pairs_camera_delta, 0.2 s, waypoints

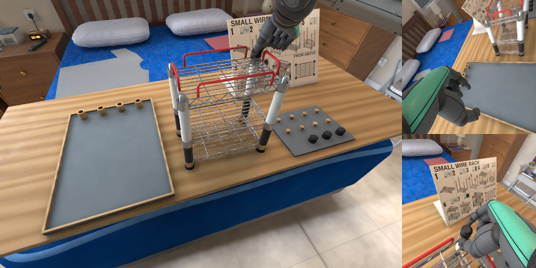R 158 -228 517, -31 44 84, 61 -59 53, 17, tips 17 24 124, 15 69 125, 6 44 69, -10 41 61, -22 40 55. L -397 -77 327, 11 72 69, -52 63 -58, 27, tips 15 -18 124, 15 -76 125, 6 -44 74, -10 -40 66, -22 -39 60. Base. Head 6 39. Camera 682, -1 -68 -73

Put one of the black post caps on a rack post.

R: position x=+0 y=+0 z=+0 grip=+7 thumb thumb_x=-3 thumb_y=-6 thumb_z=+1 index index_x=+0 index_y=+0 index_z=+0 middle middle_x=+0 middle_y=+0 middle_z=+0 ring ring_x=+0 ring_y=+0 ring_z=+0 little little_x=+0 little_y=-1 little_z=+0 | L: position x=+0 y=+0 z=+0 grip=+1 thumb thumb_x=+0 thumb_y=+0 thumb_z=+0 index index_x=+0 index_y=+0 index_z=+0 middle middle_x=+0 middle_y=+0 middle_z=+0 ring ring_x=+0 ring_y=+1 ring_z=+0 little little_x=+1 little_y=-1 little_z=-1 | base forward=+0 left=+0 turn_left=+0.0
